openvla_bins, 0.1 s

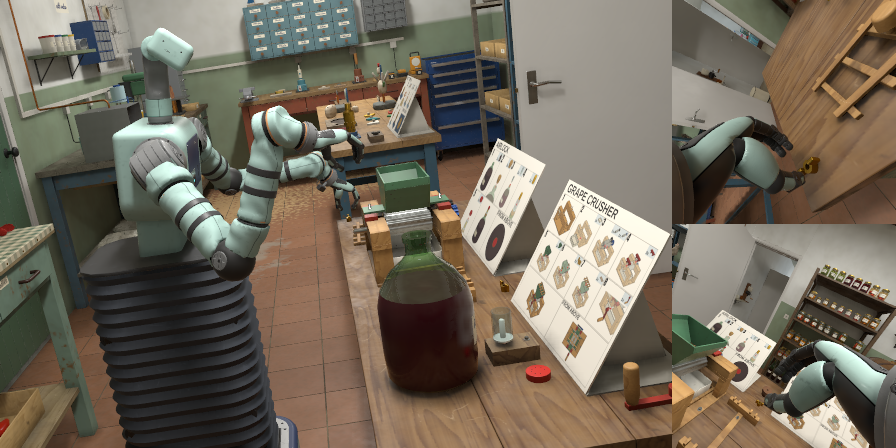R 26 -133 1500, 42 66 63, 85 -53 -1, 25, tips 13 20 104, 20 58 105, 5 59 105. L 39 -60 2393, 8 86 51, -97 19 -17, 30, tips 13 -18 105, 20 -61 106, 6 -61 105. Base. Camera 1409, -15 -95 -27

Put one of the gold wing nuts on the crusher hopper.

128 128 128 128 128 128 80 128 128 128 128 128 128 128 128 128 129 135 131 128 128 128 97 128 128 128 128 128 128 128 128 128 128 128 128
